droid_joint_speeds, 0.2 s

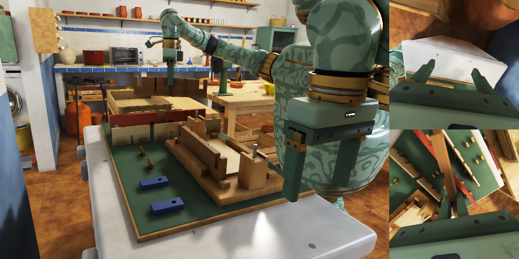R joints 128 58 -96 99 -121 129 16, 498 -324 204, 0 -1 -100, -35 -94 1, 13. L joints 114 70 -83 104 149 -135 1, 468 393 166, -1 0 -100, 100 9 -1, 88. Torso joints 234. Base. Camera 741 632 347, -32 -89 -32, -94 33 4

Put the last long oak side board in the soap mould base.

[-0.14, -0.32, 0.35, 0.52, 0.23, -0.07, 1.76, 1.00, 0.00, 0.00, 0.00, 0.00, 0.00, 0.00, 0.00, 0.20, 0.000, 0.000, 0.000, 0.00]
